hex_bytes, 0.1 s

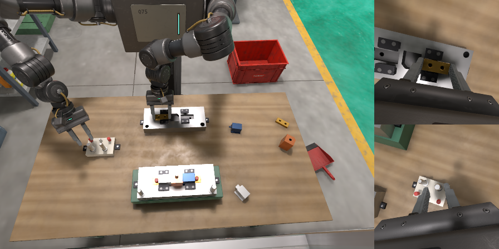R -370 726 338, 28 87 -42, -83 0 -55, 34. L -87 778 485, 2 93 -35, -100 0 -6, 60. Camera 836, 3 87 49, 100 -3 0

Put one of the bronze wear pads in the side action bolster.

800800800800800800B0D7FC8008098008008008C5
